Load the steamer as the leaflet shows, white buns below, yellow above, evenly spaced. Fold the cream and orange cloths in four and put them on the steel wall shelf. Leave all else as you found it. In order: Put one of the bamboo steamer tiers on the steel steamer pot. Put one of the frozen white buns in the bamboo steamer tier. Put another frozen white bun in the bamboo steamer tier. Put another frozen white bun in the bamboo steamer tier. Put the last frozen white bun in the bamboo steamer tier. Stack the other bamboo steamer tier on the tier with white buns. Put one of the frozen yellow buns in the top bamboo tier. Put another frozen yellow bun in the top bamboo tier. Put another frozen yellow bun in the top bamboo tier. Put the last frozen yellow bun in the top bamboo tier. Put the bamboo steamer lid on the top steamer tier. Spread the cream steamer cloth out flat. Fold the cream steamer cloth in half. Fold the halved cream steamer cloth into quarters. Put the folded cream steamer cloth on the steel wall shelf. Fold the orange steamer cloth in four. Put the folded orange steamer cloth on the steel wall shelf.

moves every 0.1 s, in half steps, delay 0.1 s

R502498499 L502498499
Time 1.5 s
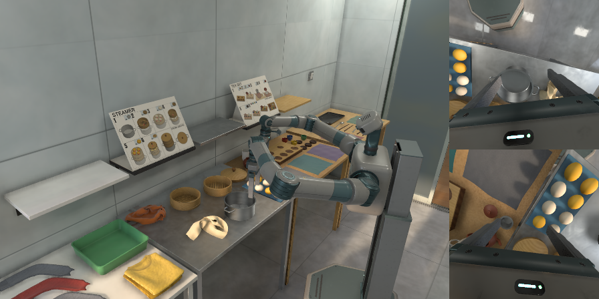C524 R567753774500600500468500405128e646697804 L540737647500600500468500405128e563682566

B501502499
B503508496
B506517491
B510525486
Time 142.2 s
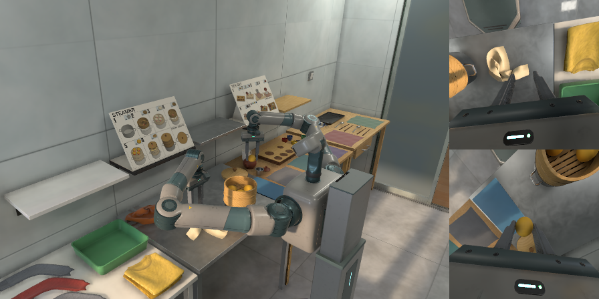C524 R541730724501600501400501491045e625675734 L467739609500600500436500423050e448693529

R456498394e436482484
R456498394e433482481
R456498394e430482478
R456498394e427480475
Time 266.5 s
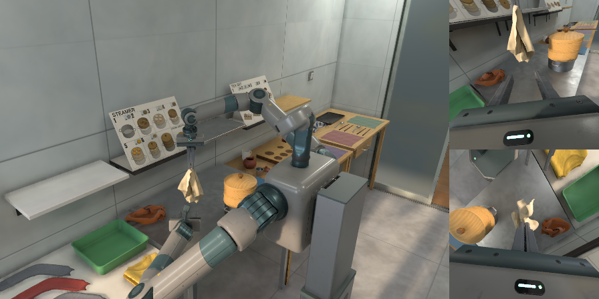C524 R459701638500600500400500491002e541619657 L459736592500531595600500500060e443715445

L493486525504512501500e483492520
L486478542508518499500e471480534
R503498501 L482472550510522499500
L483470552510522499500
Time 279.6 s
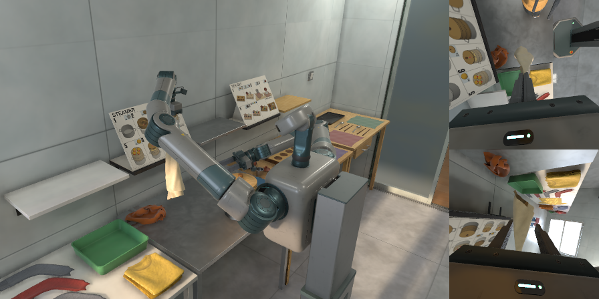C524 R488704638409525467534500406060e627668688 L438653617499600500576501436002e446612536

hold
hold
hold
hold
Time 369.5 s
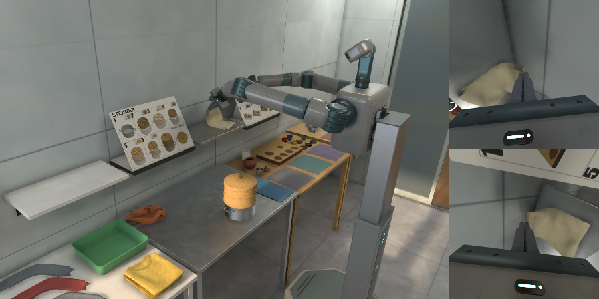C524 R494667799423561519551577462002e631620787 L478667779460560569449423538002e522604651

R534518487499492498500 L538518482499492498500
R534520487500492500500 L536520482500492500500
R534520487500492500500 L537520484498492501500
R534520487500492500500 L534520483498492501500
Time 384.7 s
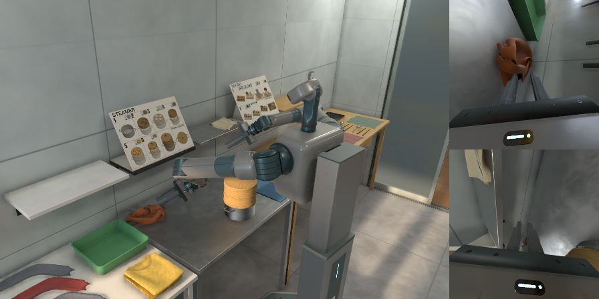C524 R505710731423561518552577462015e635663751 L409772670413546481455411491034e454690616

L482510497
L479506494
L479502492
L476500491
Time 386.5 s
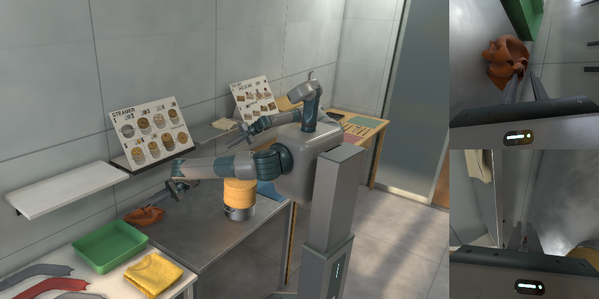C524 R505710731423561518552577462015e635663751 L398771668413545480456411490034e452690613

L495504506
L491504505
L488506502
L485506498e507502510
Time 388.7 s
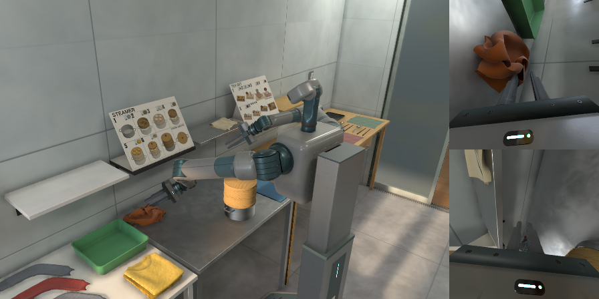C524 R505710731423561518552577462015e635663751 L393773669413545480456411490034e454691615

L510494505
L513490507
L515488508
L516490510
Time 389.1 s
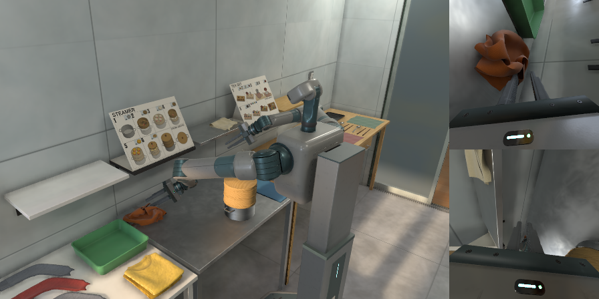C524 R505710731423561518552577462015e635663751 L395772671413545480456411490034e454691615

L514494510
L512502511
L507508508
L502512506
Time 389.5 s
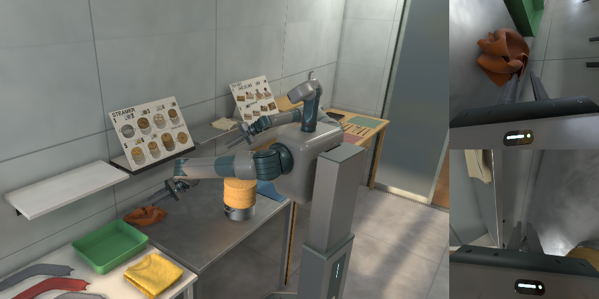C524 R505710731423561518552577462015e635663751 L397772673413545480456411490034e455691617

L494512502
L489510499
L486508496
L486506494
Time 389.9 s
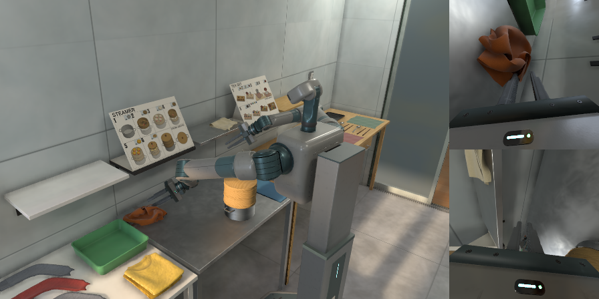C524 R505710731423561518552577462015e635663751 L395775673413545480456411490034e457693618

L488506495
L491504497
L493502498
hold
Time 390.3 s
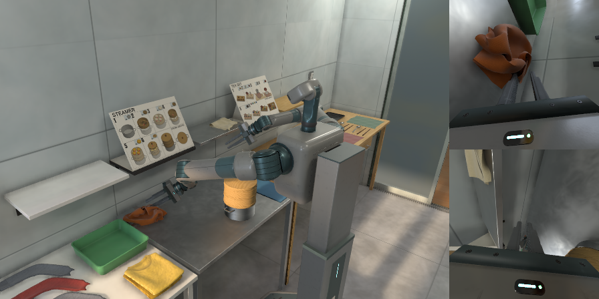C524 R505710731423561518552577462015e635663751 L393776673413545480456411490034e457694618

hold
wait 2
L501498497502500499466
hold
hold
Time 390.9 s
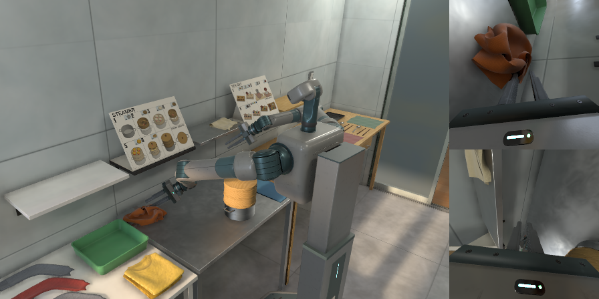C524 R505710731423561518552577462015e635663751 L393776673413545481456411490016e457694618

hold
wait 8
L507482489499502498500
L517464480
L526440469499504498500e461448464
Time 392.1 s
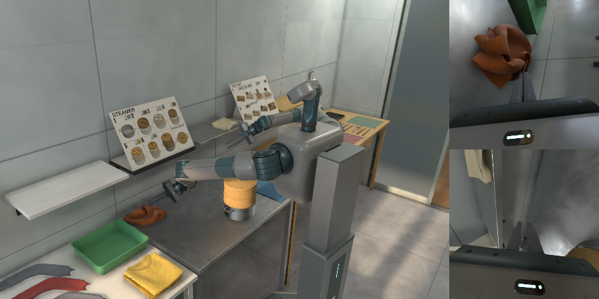C524 R505710731423561518552577462015e635663751 L394775672413546481456411490002e456694617

L531428459499504498500e456440455
L537422453499504496500e456434455
L543424449497504497500
L548428445492508494500
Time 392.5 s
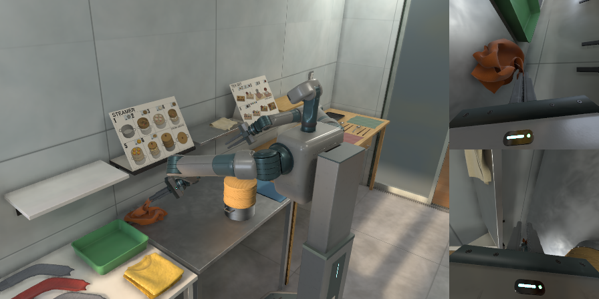C524 R505710731423561518552577462015e635663751 L400763666413547484454412492002e448683609

L551432442487510492500
L555436441484510490500
L557438440484510490500
L557440440484510490500e480448456
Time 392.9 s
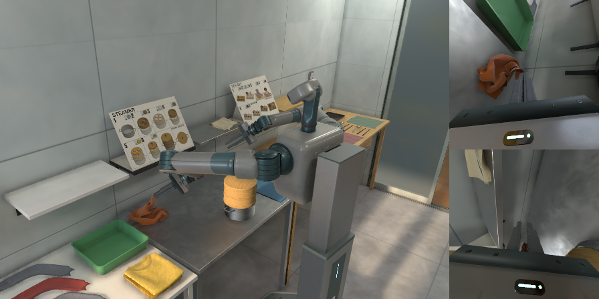C524 R505710731423561518552577462015e635663751 L409751656415550487449414501002e442673599

L557440440484510490500e482448457
L557438440484510490500e485448461
L555436441482510491500
L550432446480512490500
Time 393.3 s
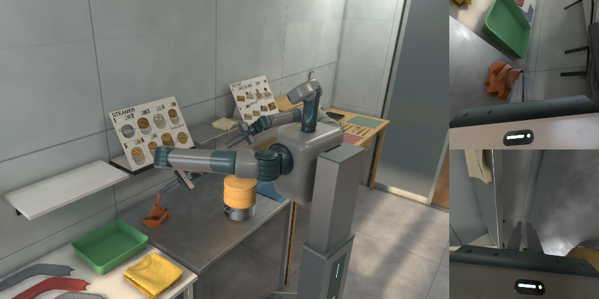C524 R505710731423561518552577462015e635663751 L418741646417554488445417512002e438664590

L546430452476516489500
L541426458472518490500
L540424460467522489500
L537422465467522489500e503434482
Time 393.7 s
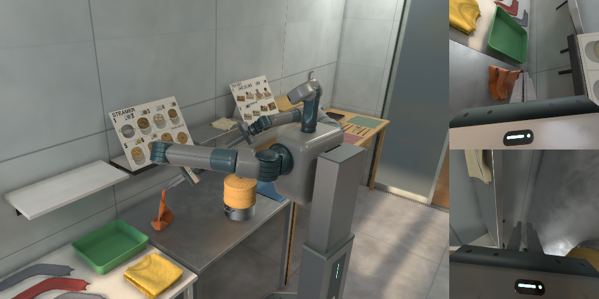C524 R505710731423561518552577462015e635664751 L426729638419557489442424529002e437655584

L534420468465522490500e507414489
L532418469465522490500e512402492
L532418469465522488500e515406487
L534418468467524487500e517418480
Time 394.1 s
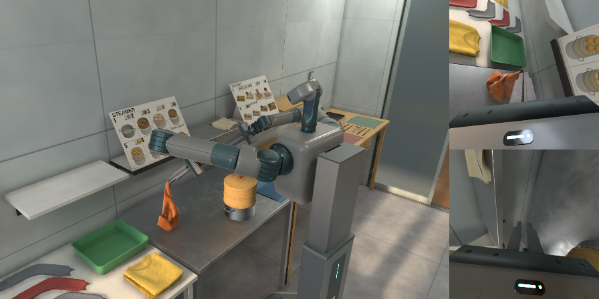C524 R505710731423561518552577462015e635663751 L432715633421560489444435552002e438641580

L533418471467524487500e518424478
L531416471467524489500e525410480
L528414474467522489500e529408480
L526412477470520491500e531414478
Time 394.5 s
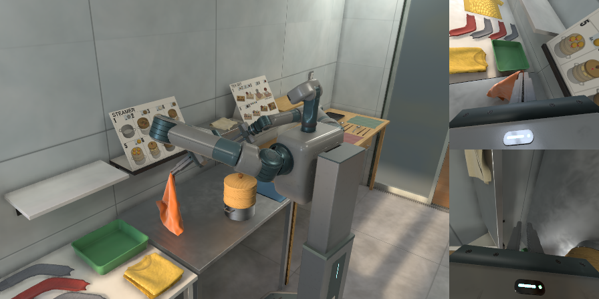C524 R505710731423561518552577462015e635663751 L437701628423563488449452571002e441626576

L524408482472518492500
L520404485475514493500e532426475
L517400488477512495500e543414476
L514398491480512496500e545416477
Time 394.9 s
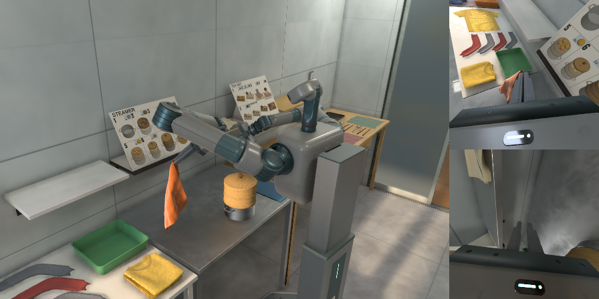C524 R505710731423561518552577462015e635663751 L441683625425565485456469584002e448607569

L513398494482512497500e542428474
L511398496482512497500e540436475
L510398497482512495500e551430475
L510398497480512496500e552432477
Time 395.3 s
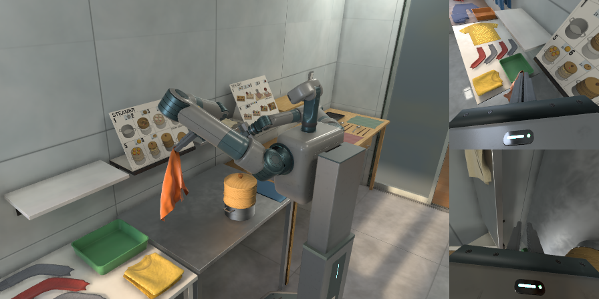C524 R505710731423561518552577462015e635663751 L443667624425565484461478589002e454598565

L511398496480512496500e546444479
L511398494480512498500e538458482
L511400494482510497500e533464483
L509406495484510497500e530470488
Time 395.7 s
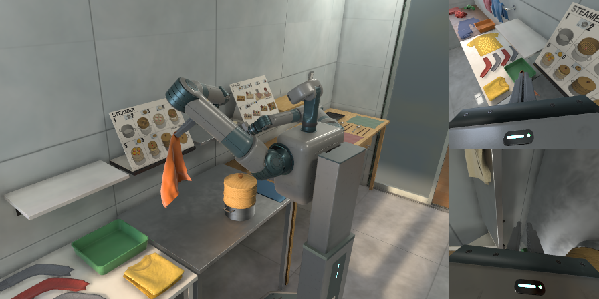C524 R505710731423561518552577462015e635663751 L444650624426565482468490594002e462587560

L508416498484510497500e525474492
L506432498487508498500e520480496
L505450496489506499500
L505470496
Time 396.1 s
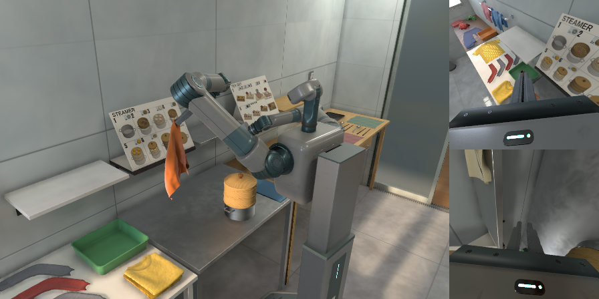C524 R505710731423561518552577462015e635663751 L446635624426565480473500596002e468581558

hold
L501494497
hold
hold
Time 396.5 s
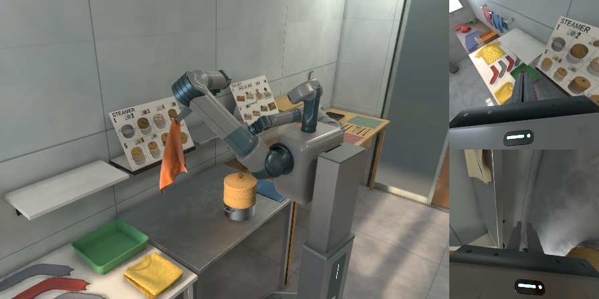C524 R505710731423561518552577462015e635663751 L446633624426564479474501596002e468581558

hold
hold
hold
hold
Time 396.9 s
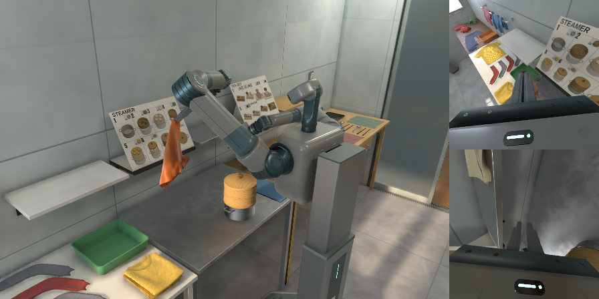C524 R505710731423561518552577462015e635663751 L446633624426564479474501596002e468581558

hold
hold
hold
hold
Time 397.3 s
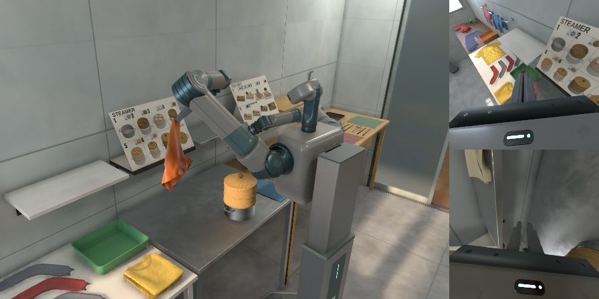C524 R505710731423561518552577462015e635663751 L446633624426564479474501596002e468581558

hold
hold
hold
hold
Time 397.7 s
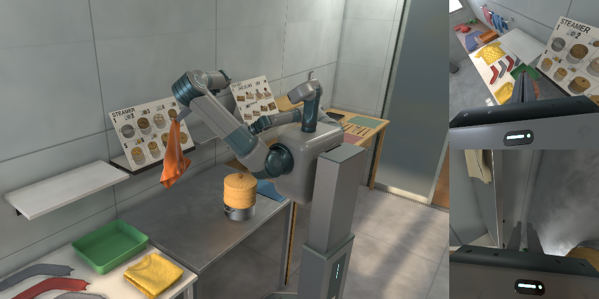C524 R505710731423561518552577462015e635663751 L446633624426564479474501596002e468581558

hold
hold
hold
hold
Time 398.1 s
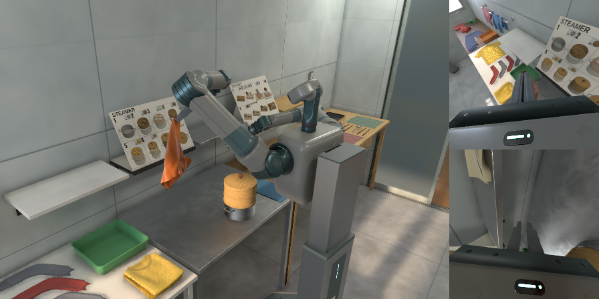C524 R505710731423561518552577462015e635663751 L446633624426564479474501596002e468581558

hold
hold
hold
hold
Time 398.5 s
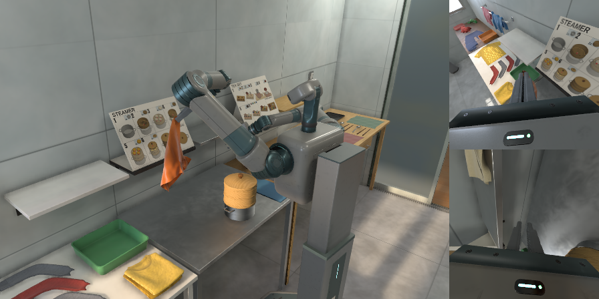C524 R505710731423561518552577462015e635663751 L446633624426564479474501596002e468581558

hold
hold
hold
hold
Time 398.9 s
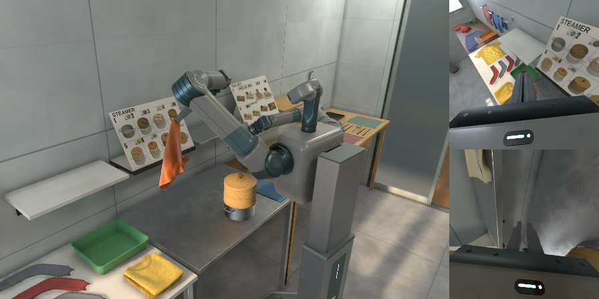C524 R505710731423561518552577462015e635663751 L446633624426564479474501596002e468581558

hold
hold
hold
hold
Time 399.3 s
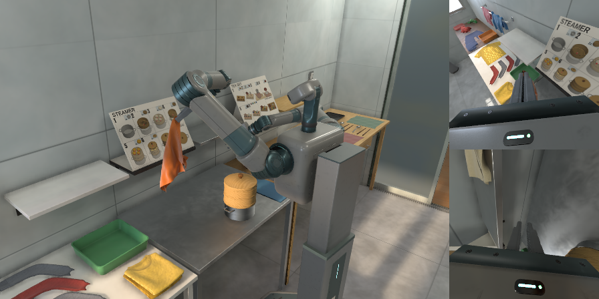C524 R505710731423561518552577462015e635663751 L446633624426564479474501596002e468581558

hold
hold
hold
hold
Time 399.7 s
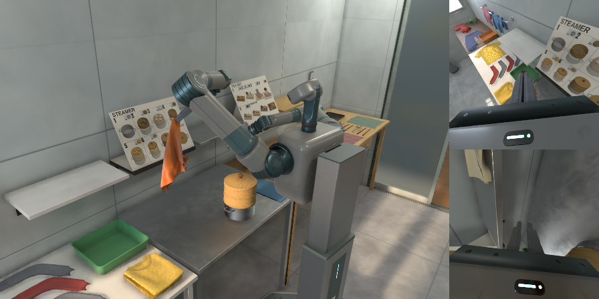C524 R505710731423561518552577462015e635663751 L446633624426564479474501596002e468581558

hold
hold
hold
hold
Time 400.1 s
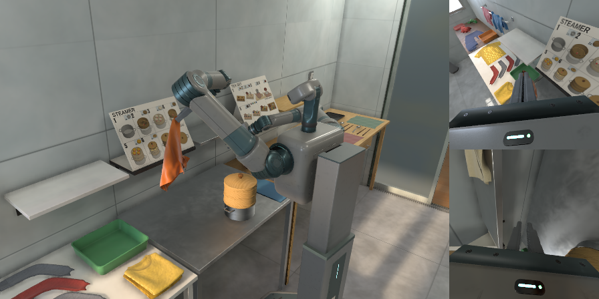C524 R505710731423561518552577462015e635663751 L446633624426564479474501596002e468581558

hold
hold
hold
hold
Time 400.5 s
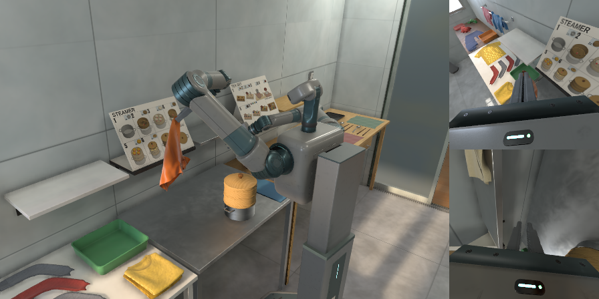C524 R505710731423561518552577462015e635663751 L446633624426564479474501596002e468581558

hold
hold
hold
hold
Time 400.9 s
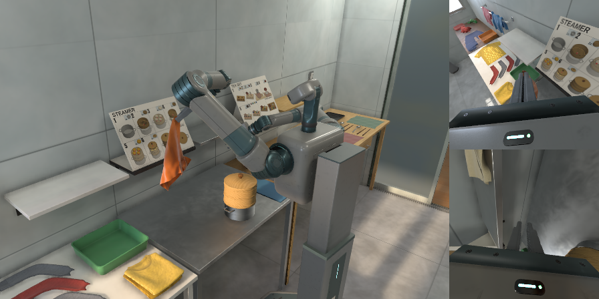C524 R505710731423561518552577462015e635663751 L446633624426564479474501596002e468581558

hold
hold
hold
hold
R499494490504496501521 L501498497501496497500
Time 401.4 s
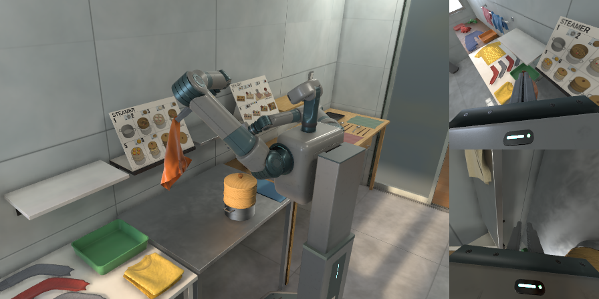C524 R505710731423561518552577462015e635663751 L446633624426564479474501596002e468581558

R496492482511490501500 L499498496503492497500
R493486473517484501500 L497498497506484494500
R490484468521480502500 L494498495506480492500
R488482462524478503500 L492496496508476491500
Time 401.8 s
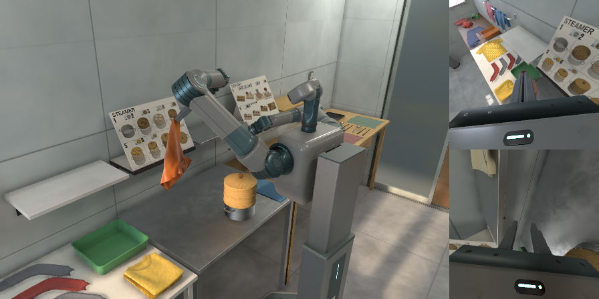C524 R504708728421559517554580473036e634663751 L445633624430567476466499594002e468581559

R489482459526478502500 L494496495508476491500
R489480459526478502500 L495496497508476491500
R489480459526476502500 L495496497508476491500
R489482459524476503500 L495496497508476491500
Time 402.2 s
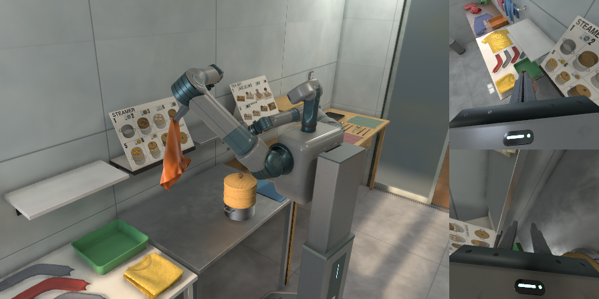C524 R501705721418556515556583493036e631661751 L444633623438572469452497588002e467581561

R489482459524476503500 L495496497508476491500
R491482459526476502500 L495496497508476491500e498500515
R491480459526476502500 L495496497508476491500
R491482459526478502500 L495496497508476491500
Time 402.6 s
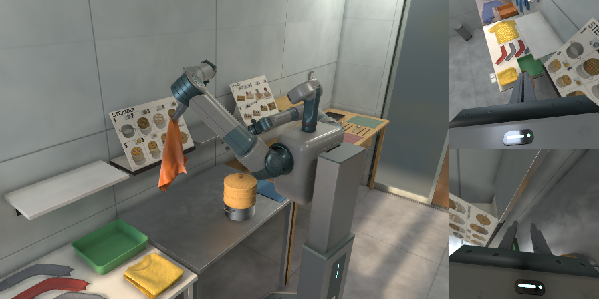C524 R499702714416553511554583514036e628659751 L442632623448577464440496580002e467582563

R489482459524478503500 L497496497508478491500
R489482457526476502500 L495496497508476491500e502500514
R489482457526476502500 L495496497508476491500
R491484457526476502500 L497496497508476491500e504496513
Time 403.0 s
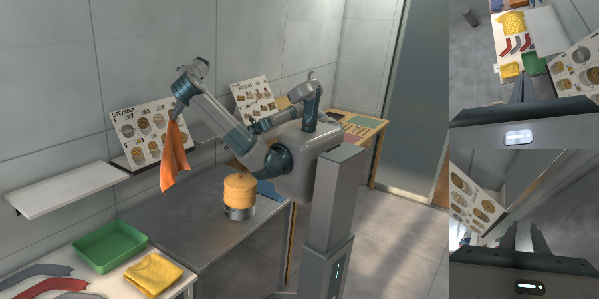C524 R497700708414550508550580532036e625657751 L441632623456581461430497571002e467582564

R491484457524476503500 L497496499508476491500
R489486457524476503500 L497496499508476491500e502496514
R489488457526478502500 L497496497508476491500
R488488456526478502500 L497496497508476491500e504498511
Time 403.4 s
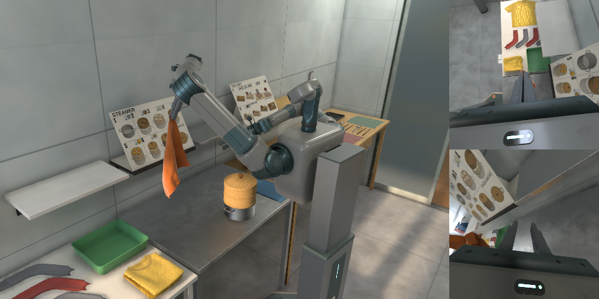C524 R495698701413548503543575551036e621653751 L441632623467585459420498560002e467581566

R490488455526476502500 L497496497508476491500
R489488453524476503500 L497496497509476495500
R489490453524476503500 L497496499510476497500
R487488452525478507500e464478492 L496496499510476499500e498500507
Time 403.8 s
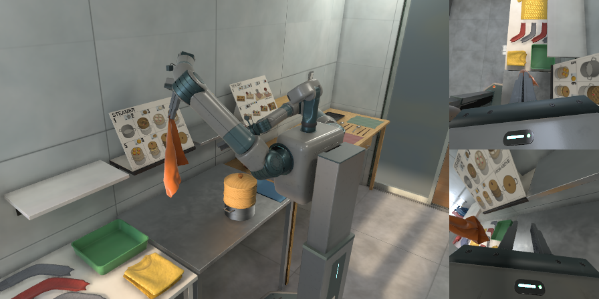C524 R493696693412547498534566567036e615650750 L440631623477589460412499548002e468581566

R485488446526478509500e462486493 L495496497508474499500
R484490442524478511500 L495496497508474499500
R483490440524478511500 L495496497510474499500
R483492440524478511500 L495496497510476499500
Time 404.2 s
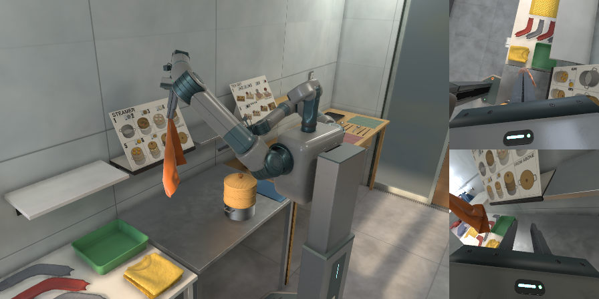C524 R490694684410543493521556580036e609647749 L438631623484591461406498534002e468581566

R483492438524478511500 L497496497510476499500
R483494438524478511500 L497498497508476499500
R483494438524478511500 L497496497508474499500
R482496436523478512500 L497496497508474499500
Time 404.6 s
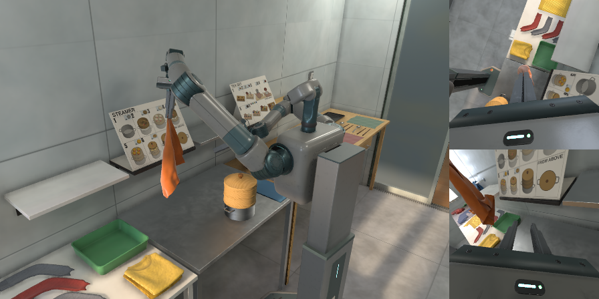C524 R486693674409539487506544590036e601647747 L437631623490593465402497519002e467582565

R480496437523478512500 L495496497510474499500e498500501
R482498436523478512500 L495498497510474499500
R482498436524478511500 L497496497510474499500
R482500436524480511500 L497496497508476499500
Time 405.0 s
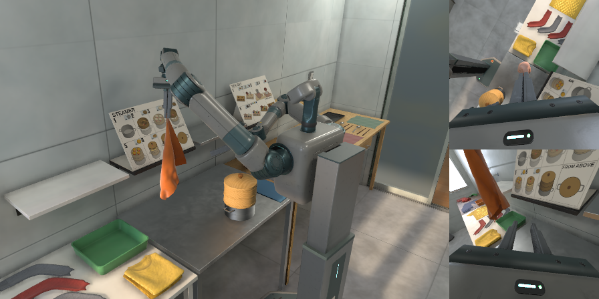C524 R482693663408535480491531595036e592647744 L436630623497595469400497503002e466582564

R482498436524480511500 L497496499508476499500
R484498436524478511500 L497496499508476499500
R484498436524478511500 L497496499510474499500
R486498442523480512500 L497496499508476499500
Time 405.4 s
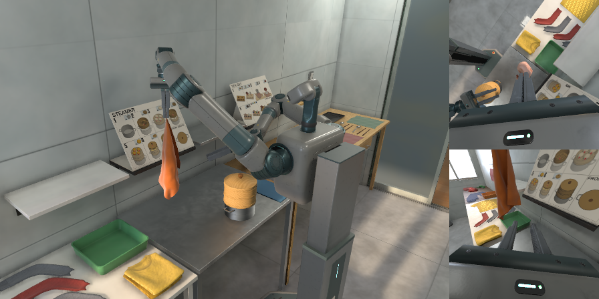C524 R478693652409533474477515596036e582646739 L434630622501597474401498488002e466583563

R488498447520482510500 L497496499508478499500
R491498459515486508500 L499496498506484500500e487514500
R494498468510488505500 L502496499504488501500
R496498482
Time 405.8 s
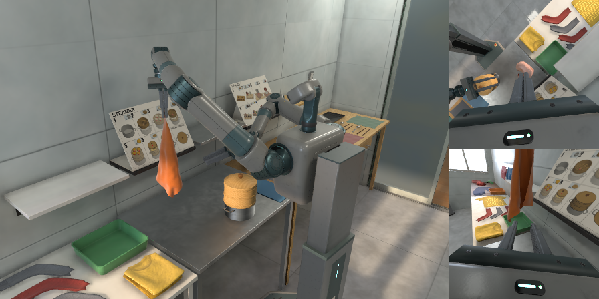C524 R476693643410531468467502594036e575644735 L433630622505598479403499476002e465584561

R499498492503496501500
L504498501500498500500
hold
hold
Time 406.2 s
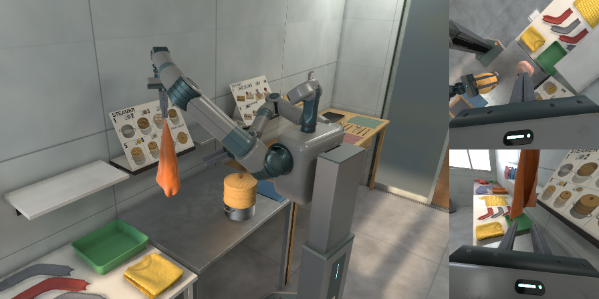C524 R475693641411531466465500594036e573643734 L433630622505598480404499474002e464585560

hold
hold
R506498500 L506498500
R507498502 L507498502
